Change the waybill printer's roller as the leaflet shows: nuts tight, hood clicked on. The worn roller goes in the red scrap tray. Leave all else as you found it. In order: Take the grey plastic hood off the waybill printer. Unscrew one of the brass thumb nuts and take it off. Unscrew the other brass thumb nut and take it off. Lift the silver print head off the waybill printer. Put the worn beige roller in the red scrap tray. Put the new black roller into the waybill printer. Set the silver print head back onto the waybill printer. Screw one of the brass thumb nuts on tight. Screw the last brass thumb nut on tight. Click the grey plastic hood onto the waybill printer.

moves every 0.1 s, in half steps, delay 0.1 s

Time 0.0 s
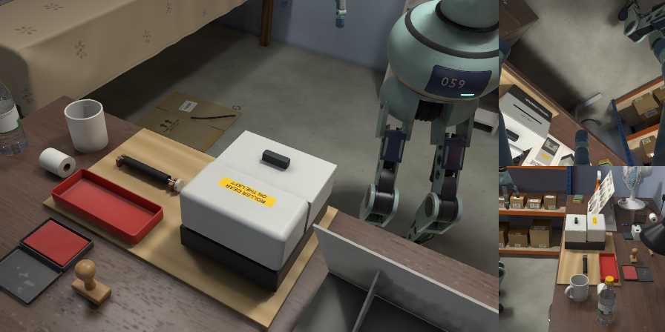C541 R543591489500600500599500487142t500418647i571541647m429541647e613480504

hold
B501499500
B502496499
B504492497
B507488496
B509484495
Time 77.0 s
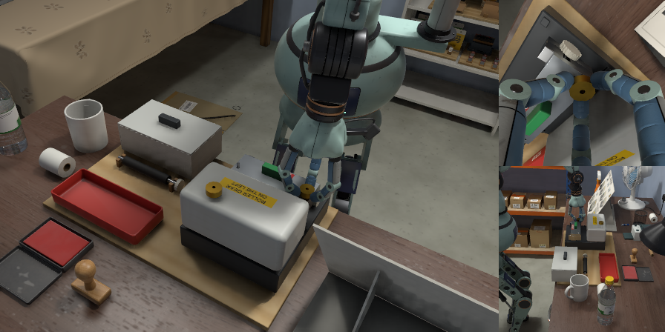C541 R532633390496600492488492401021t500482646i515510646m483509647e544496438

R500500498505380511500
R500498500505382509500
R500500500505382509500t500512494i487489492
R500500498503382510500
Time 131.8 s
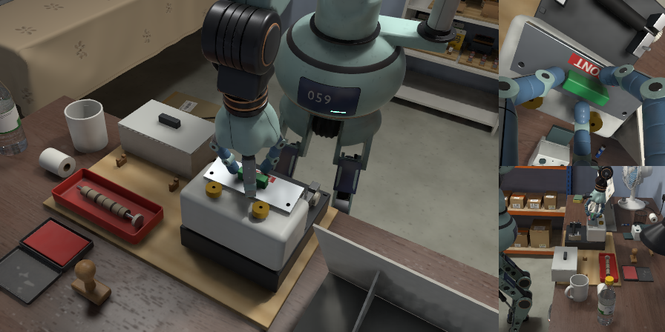C541 R506619382508598517589500454038t500473646i523514647m477514646e530504434

Rt500499500i496497500m504498500
Rt500499500i496497500m504498500
R500500500i496498500m504497500
Ri496498500m504497500
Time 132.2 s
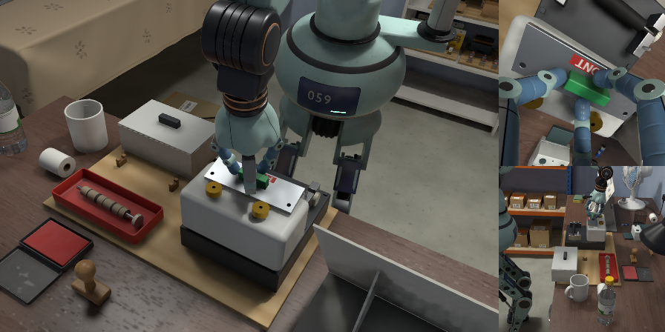C541 R506619382508598517589500454031t500473646i518511647m481511646e530504434

Ri496498500m504497500
Ri496497500m504498500
Ri496497500m504498500
Ri500499500m504498500
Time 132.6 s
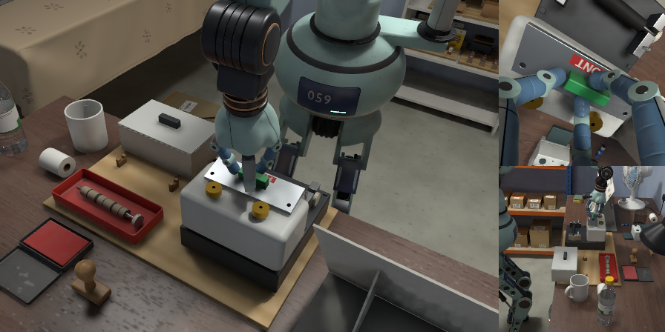C541 R506619382508598517589500454024t500473646i514508647m485508647e530504434

Rt500502499i496498498m503498498
Rt500508497i490495494m510495494
Rt500514495i482490489m517491489
Rt500516494i478488486m521489487
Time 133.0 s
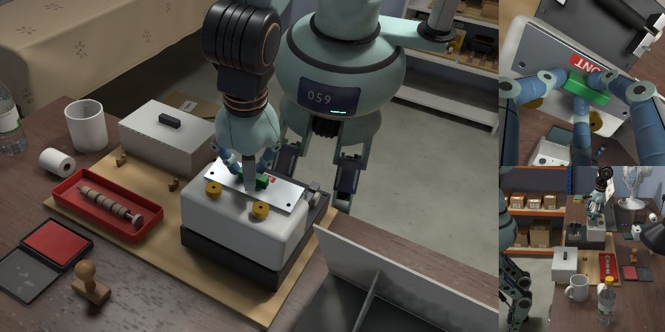C541 R506619382508598517589500454021t500475646i513507646m487507646e530504434

hold
Ri479491487
hold
Rm520492488
hold
R500492502
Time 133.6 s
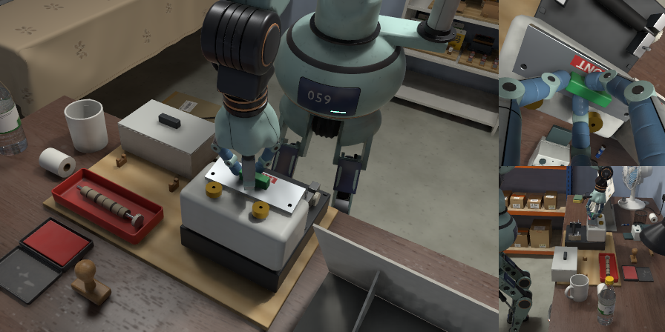C541 R506619382508598517589500454016t500478645i512505646m488505645e530504434

R502482504
R508478515498500502500
R518484536493502505500
R531490557487502508500i478492487
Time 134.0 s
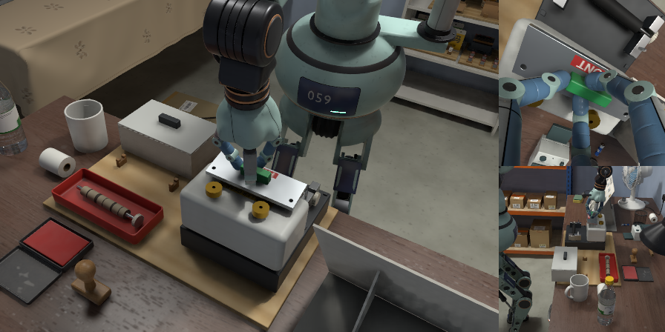C541 R507616384507599516589501454016t500479645i512505646m488505645e533499438

R539494574483502508500
R539506574483502508500m521493488
R533526563487504508500
R521540542493502505500
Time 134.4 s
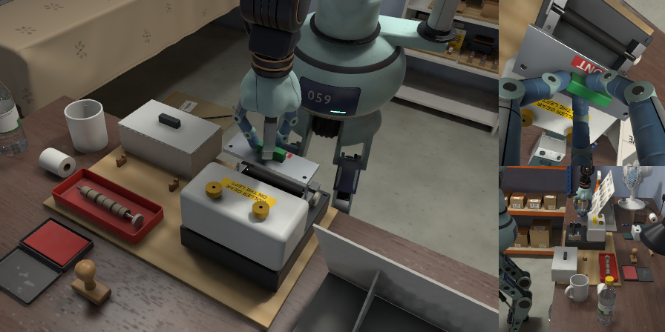C541 R514616397502600504588500452016t500479645i512506646m488505645e538490448

R508546519496500502500
R502542504
R500532500
R500522500
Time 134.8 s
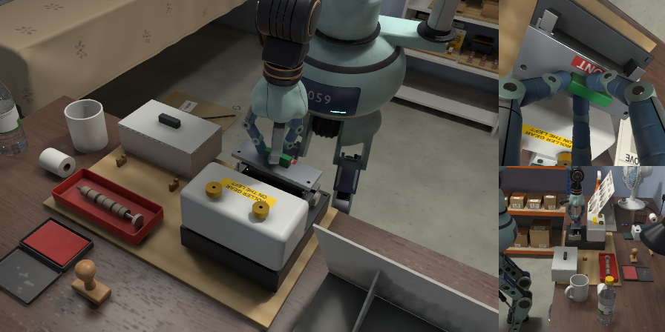C541 R516625403499600500588501452016t500479645i512506646m488506646e538490447

Rt500511495i477492486m522493487
hold
hold
R500500500
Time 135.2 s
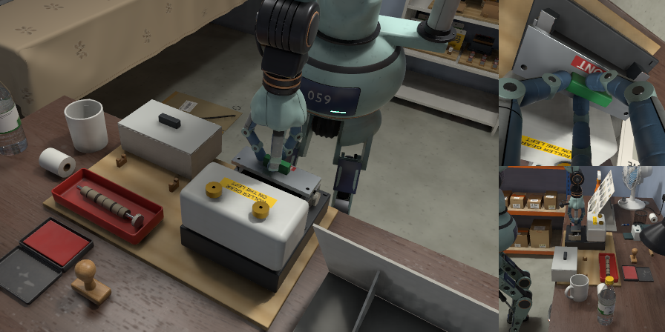C541 R516628403499600500588501452016t500479645i512506646m488506646e537492445

R498502502
R498504502
R500504500
R500504500m522494487
R500506500
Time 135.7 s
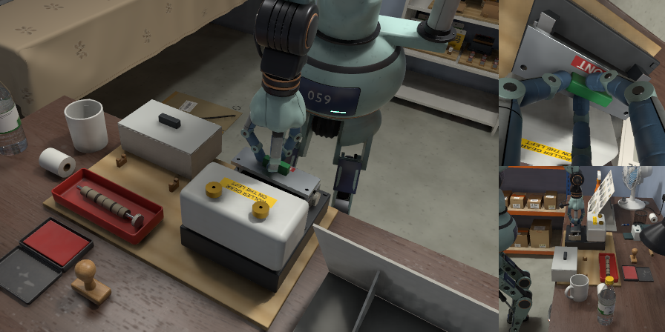C541 R516629403499600500588501452016t500479645i512506646m488506646e536493444

R500508500
R500510500
R500510500
R500510500t500510495i477493486m523494486
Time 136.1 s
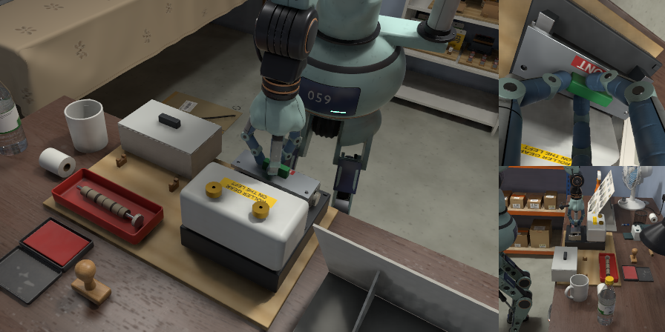C541 R516631403499600500588501452016t500479645i512506646m488506646e536494443

R500510500
R500510500m522495487
hold
hold
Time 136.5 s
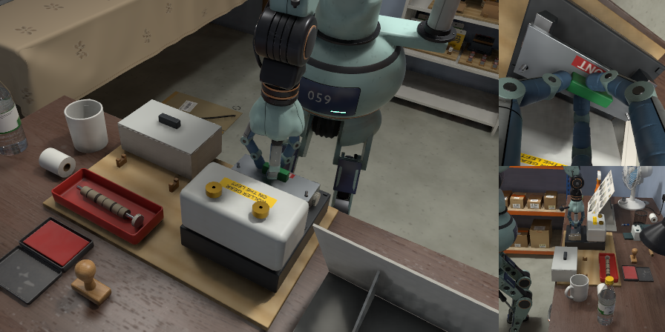C541 R516633403500600500588501452016t500479645i512506646m488507646e535495442

R500502500t500507497i483494491m516494492
Rt500502499i494498497m506499497
Rt500499500i501500500m499501500
Rt500497500i502502500m498502500
Rt500495500i504503500m496503500
Rm497502500
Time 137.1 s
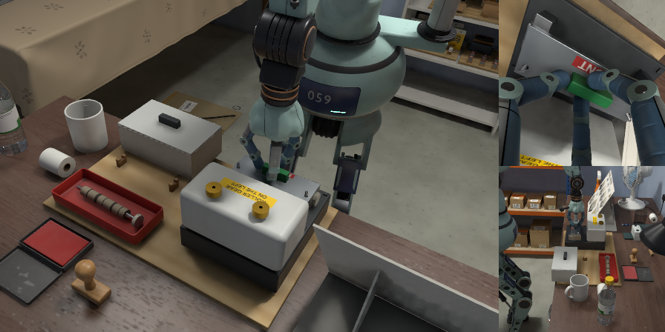C541 R516633403500600500588501452021t500477645i514507646m486508646e535495442

Rt500500499
Rt500502500i506504500m494503500
Rt500501501
R500498500t500499502m495503501
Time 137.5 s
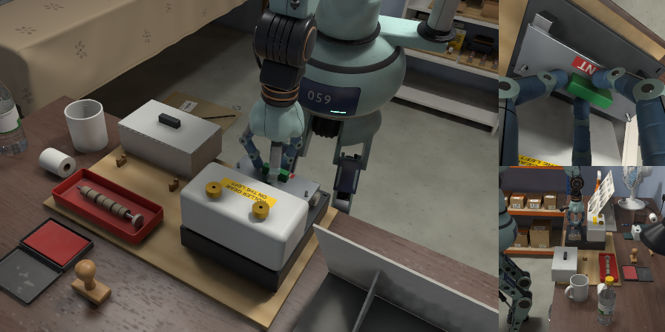C541 R516633403499600500588501452029t500476645i519511646m481510646e535495442

R500496500i502502501
R500486500
R500470500500498500500
R500448500500496500500
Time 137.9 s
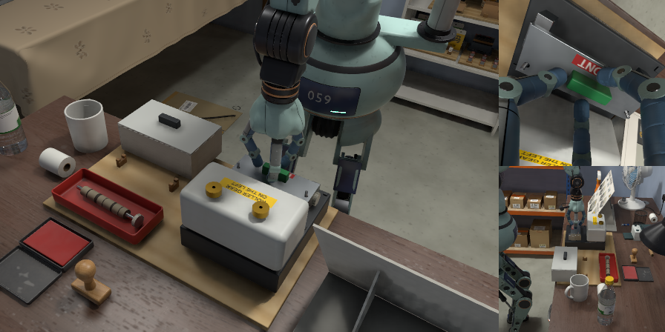C541 R516631403499600500588501452035t500474646i522513647m478512647e536494442

R500432498500494500500
R498424482500482502500
R496434462500468502500
R490460435500452504500
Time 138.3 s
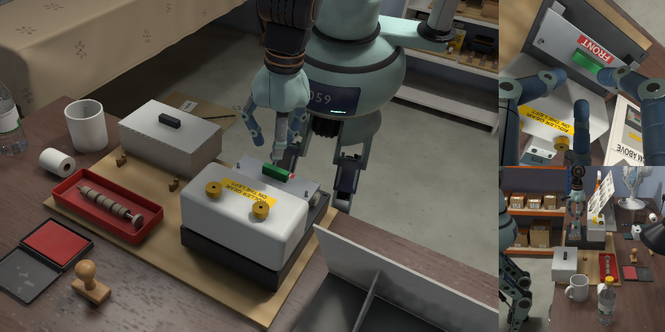C541 R516615399498600500593501465035t500474646i522513647m478513647e540487451

R488484415501440506500
R487496405501434506500
R487498409501434506500
R489498419501440506500
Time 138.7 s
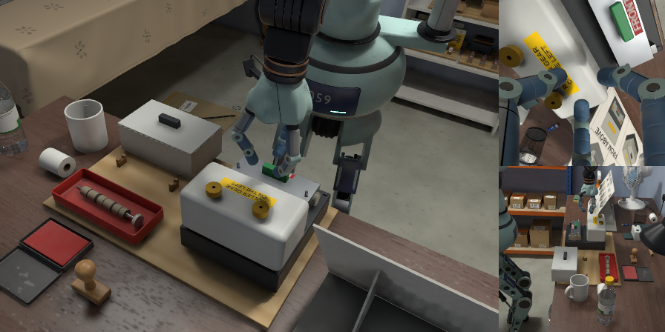C541 R513613382495600499600505505035t500474646i522513647m478513647e540491445

R490498429501450506500
R494498446498464504500
R496500466498476504500
R498500486498488502500
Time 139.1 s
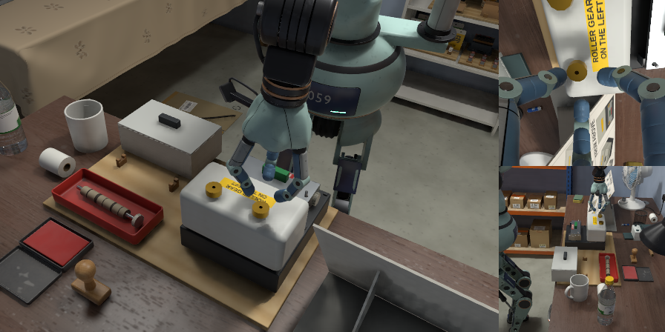C541 R511612368492600498591508540035t500474646i522513647m478513647e539499436

hold
hold
hold
R498512500
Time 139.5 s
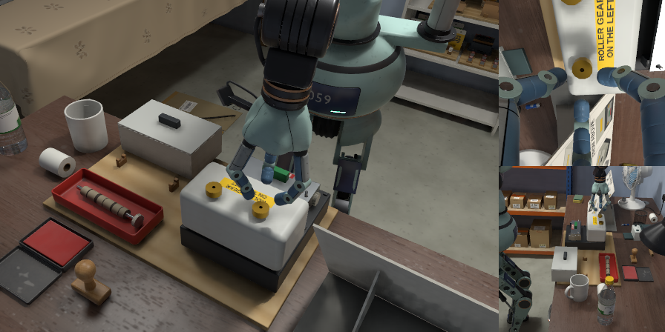C541 R511612367492600497591509541035t500474646i522513647m478513647e539499436

R496524500
R496532500
R498534500
R498532500
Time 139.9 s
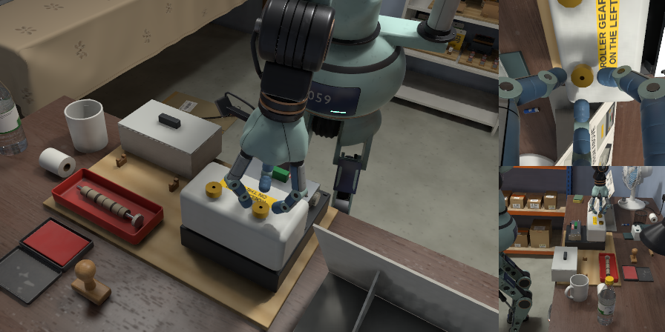C541 R511617367492600497591509541035t500474646i522513647m478513647e538501434

R498528498
R498516500
hold
R500500500
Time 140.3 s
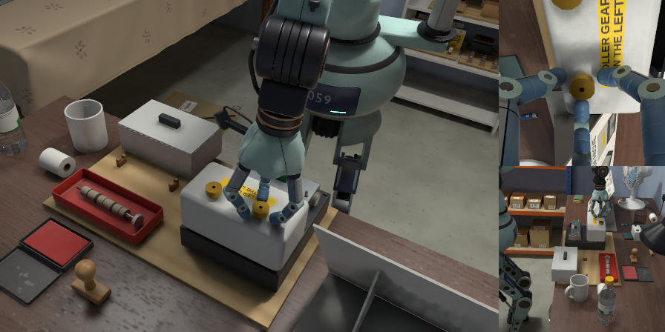C541 R510622367492600497591509541035t500474646i522513647m478513647e537504432

hold
Rt500504500i495497500m505498500
hold
Rt500504500i495497500m505497500
Rt500504500i495497500m505497500
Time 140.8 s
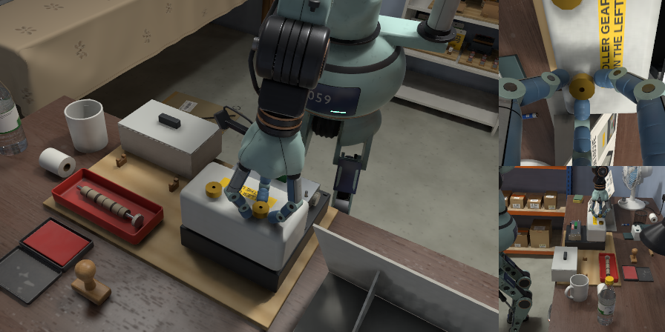C541 R510622367492600497591509541026t500478646i518511647m482511647e537504432

Rt500504500i495497500m504497500
Rt500505500i499499499m501500499
Rt500504498i493496496m507496496
Rt500508496i487492493m513493493
Rt500512493i482489489m518489490
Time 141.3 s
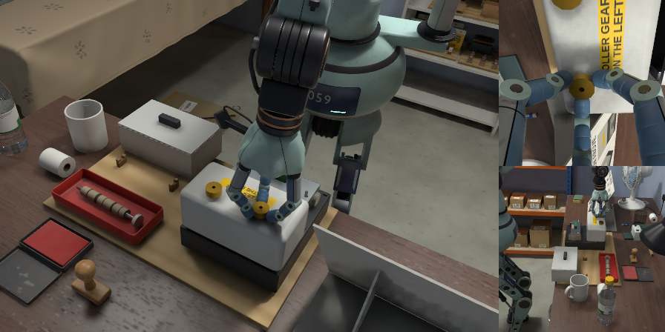C541 R510622367492600497591509541023t500481647i517510647m483510647e537504432

Rt500512494i483490490m517490491
Rm516491491
Ri483491491
hold
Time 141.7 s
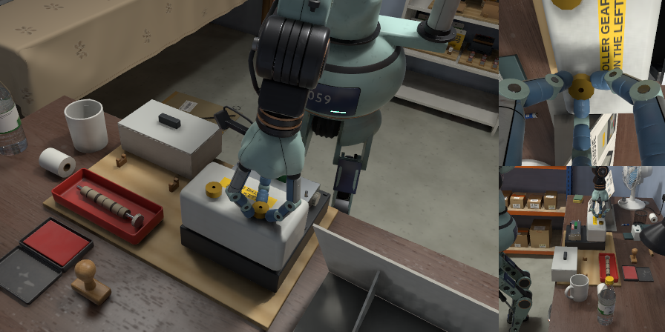C541 R510622367492600497591509541021t500481646i516509646m484509646e537504432

R500498502
R505488506500496500500
R512480513500488500500
R530486529500470500500
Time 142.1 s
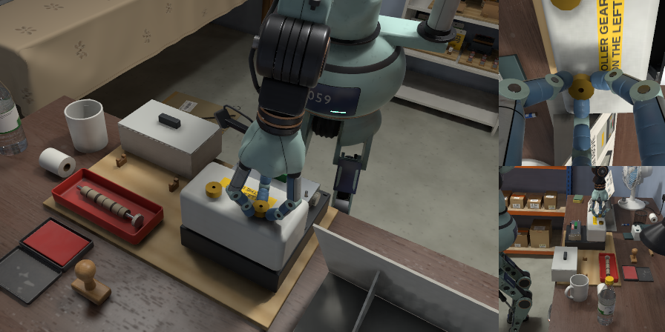C541 R511621367492600497590509542021t500481646i515509646m484509646e537503432

R546494547500454500500
R559498562502442500500
R569498571502434500500
R564500567500436500500
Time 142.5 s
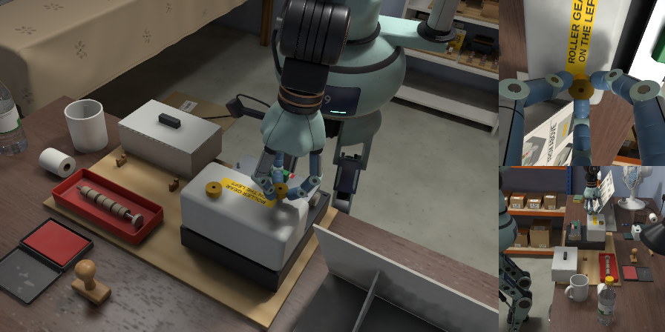C541 R522619379493600494568509573021t500481646i515509646m484509646e543493442

R553502556500446500500
R533512539502464500500
R516518518502482500500
R507514505
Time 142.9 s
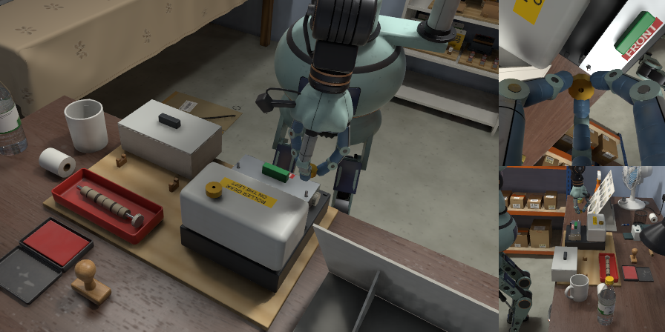C541 R531621390495600492539509592021t500481646i515509646m484509646e546490445

hold
R500500500500500498500
hold
hold
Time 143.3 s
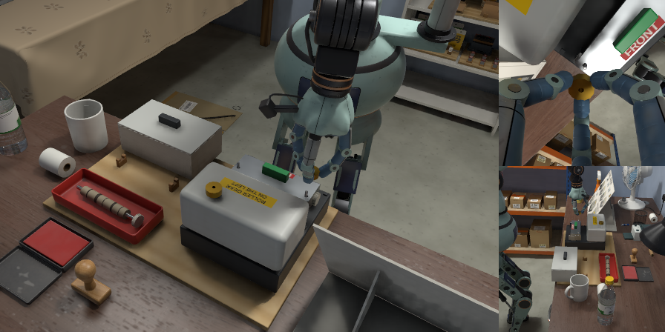C541 R532622390496600493538508592021t500481646i515509646m484509646e546490445

R496516500
R494530501
R496534500
R498530500
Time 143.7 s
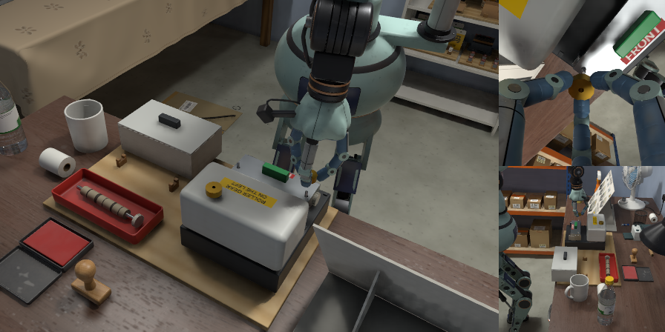C541 R531626390496600493538508592021t500481646i515509646m484509646e545493442

R498524502
R500518500
R500514500
R500512500
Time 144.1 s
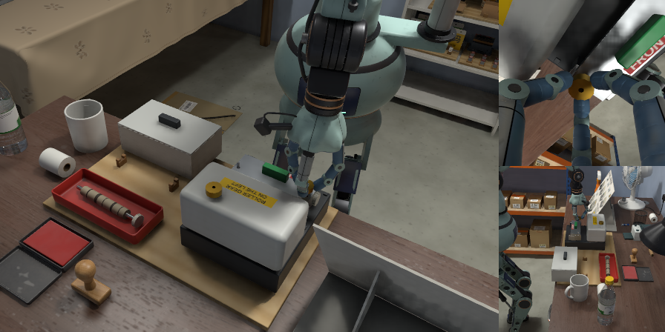C541 R531631390496600493538508592020t500481646i515509646m484509646e544495439

R500512500
R500510500i484491491m516493492
hold
hold
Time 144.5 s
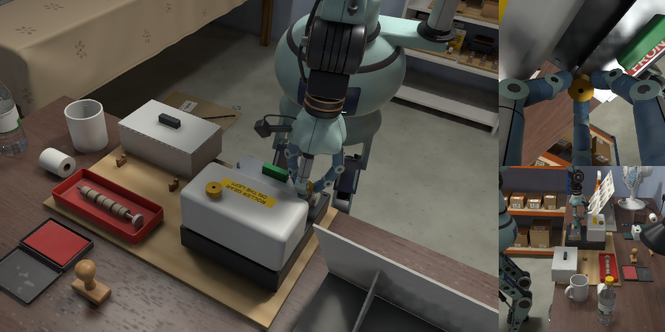C541 R531632390496600492538508592020t500481646i516509646m485508645e544495439

R500498500
R500486500
R500472500
R500460500
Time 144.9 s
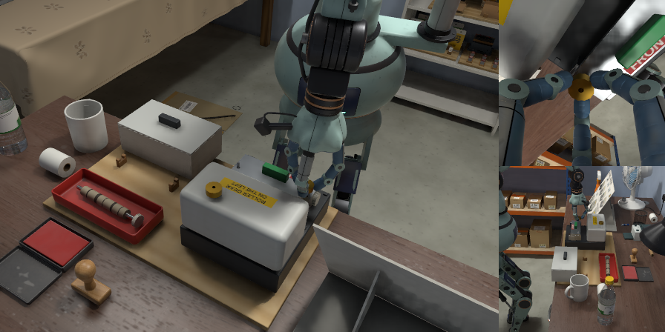C541 R531628390496600493538508592021t500481646i516509646m485509646e544493441

R500464500
R500474500
R500486500
hold
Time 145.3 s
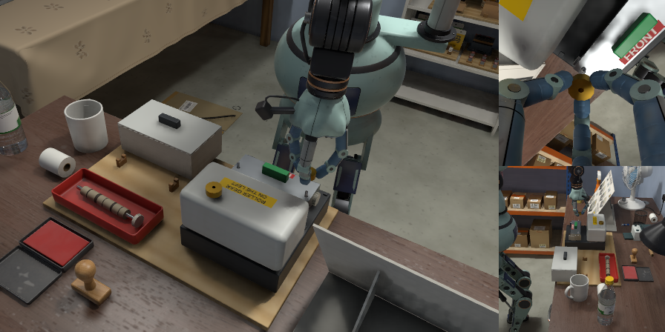C541 R531623390496600492538508592021t500481646i516509646m485509646e545490445

hold
hold
R502514500
R502528500
R500532500500502500500
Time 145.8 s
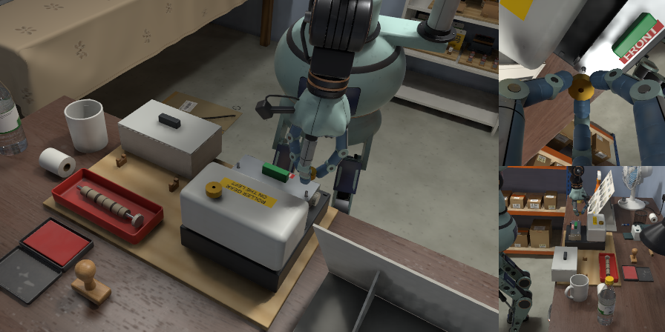C541 R531625390496600493538508592021t500481646i516509646m485509646e545492443

R500528500
R500522500
R500518500t500513494i484492492m515491492
R500516500
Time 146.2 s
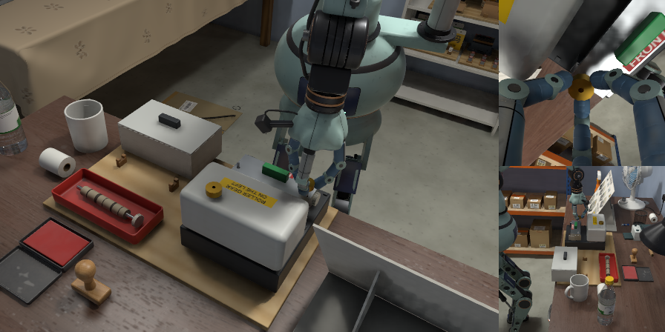C541 R531630390496600493539508592021t500481646i516509646m485509646e544494440

R500512500
R500510500
hold
hold
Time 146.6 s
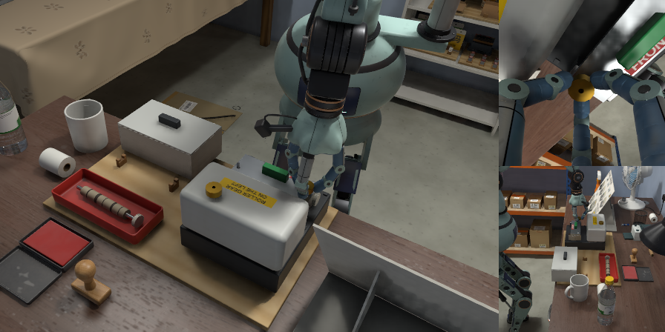C541 R531631390496600492539509592020t500481646i516509646m485508646e544495439

R500498500
R500486500
R500472500
R500460500
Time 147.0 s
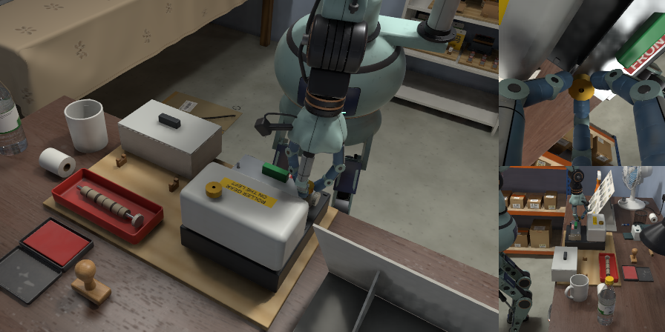C541 R531630390496600493539508592021t500481646i515509646m484509646e544494440

R502464500
R502474500
R500486500
hold
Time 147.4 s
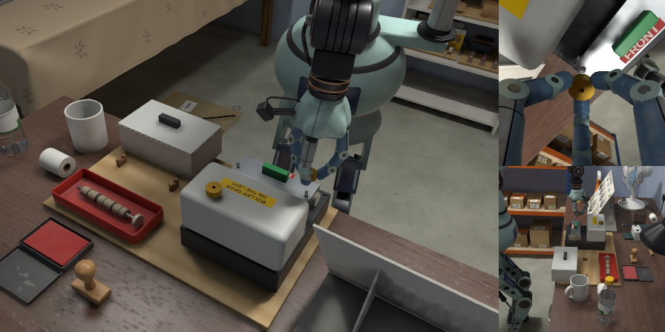C541 R531623390496600492538509592021t500481646i515510646m484509646e545490445

hold
Rm516492492
R500502500
R500514500
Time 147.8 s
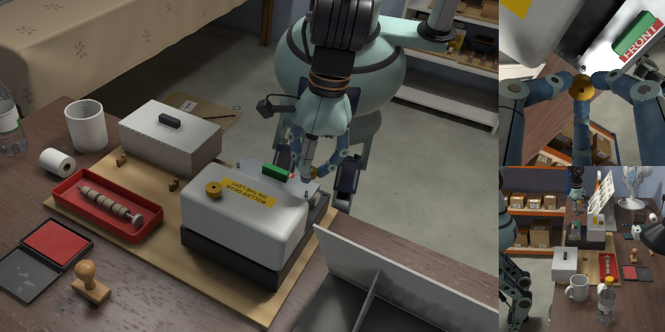C541 R531623390496600493539508592021t500481646i515510646m484509646e545490445

R500528500
R498532502
R498528502
R500522502
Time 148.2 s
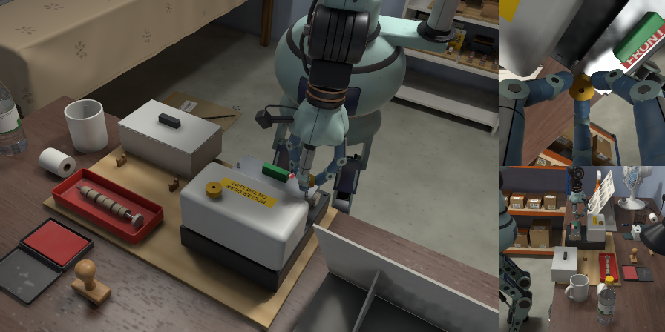C541 R531629390496600493539508592021t500482646i515510646m484509646e544493441

R500518500
R500516500
R500512498
R500510500
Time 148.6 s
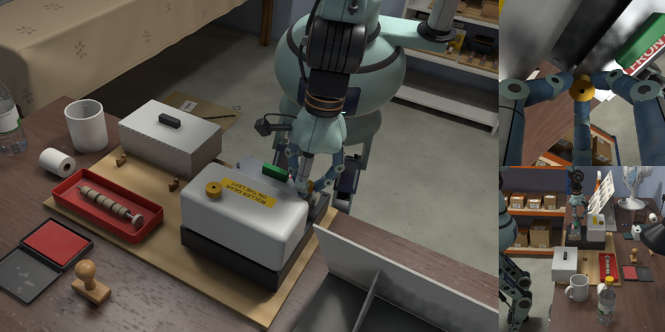C541 R531631390496600493539508592020t500482645i516510646m484509646e544495439

hold
hold
R500498498
R500486498
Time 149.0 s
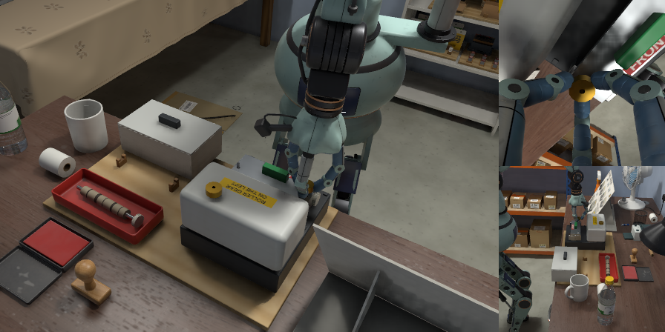C541 R531631390496600492539508592020t500482645i516510646m485509646e544495439

R500472498
R500460500
R500464502
R500472502
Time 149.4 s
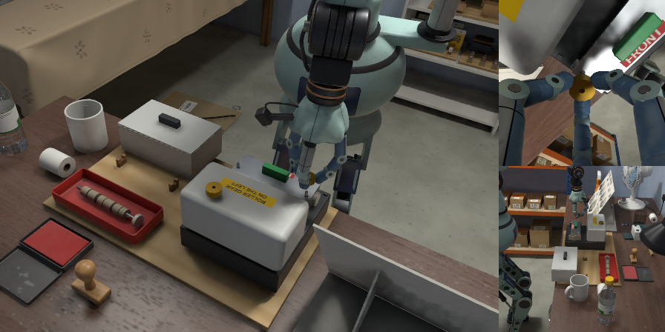C541 R531624390496600492538508592021t500482645i516510646m484509646e545491444

hold
hold
R500500500
hold
R500502500
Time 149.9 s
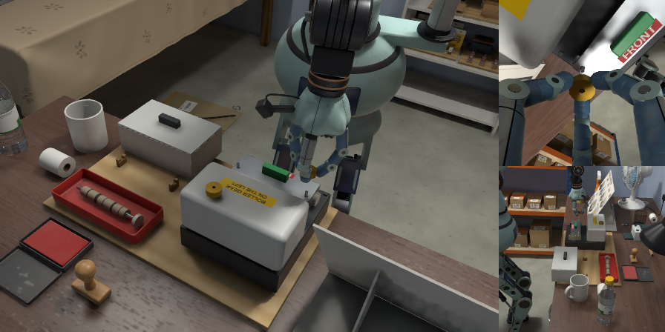C541 R531623390496600493539508592021t500482645i516510646m484509646e545490445

R500514498
R500526496
R500532496
R498528498
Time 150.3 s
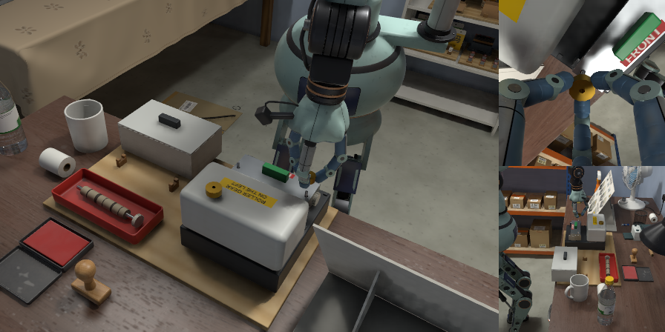C541 R531627390496600493539508592021t500482645i516510646m484509646e544493442

R498524500
R500518500m517492492
R500514500
R500512500
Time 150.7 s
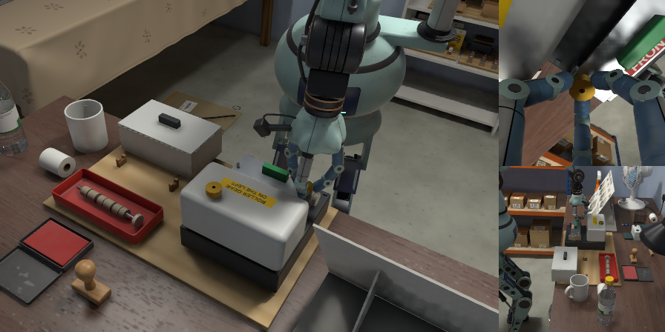C541 R531631390496600493539508592021t500482645i516510646m485510646e544495439

hold
hold
R500498500
R500486500
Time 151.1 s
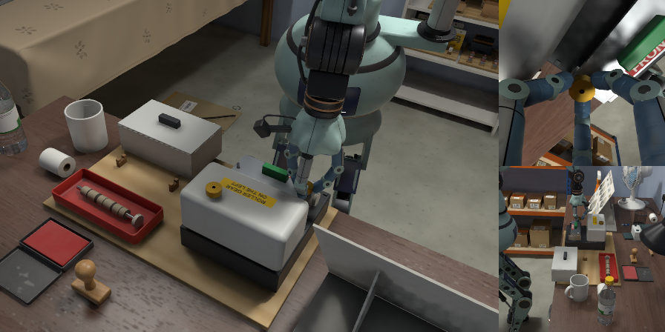C541 R531631390496600492539508592020t500482645i516510646m485510646e544495439

R500472500
R500460502
R500464502
R500474500
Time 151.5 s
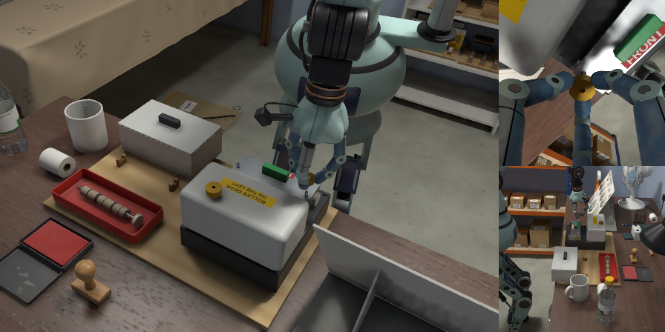C541 R531625390496600492538509592021t500482645i516510646m485510647e545492442

R500486498
hold
hold
R502514500
